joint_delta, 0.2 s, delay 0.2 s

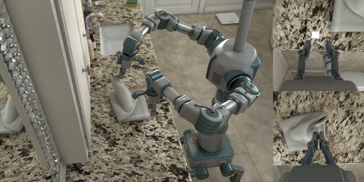R joints 114 22 -101 79 -85 82 -124, 613 -90 176, 28 -1 -96, 0 -100 1, 2. L joints 112 41 -98 105 -76 90 -117, 477 164 145, 1 -1 -100, 0 -100 1, 41. Torso joints 321. Base. Camera 677 1102 1210, -9 -71 -70, -99 13 0

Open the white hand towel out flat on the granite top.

R458440491333425414415498 B500500500
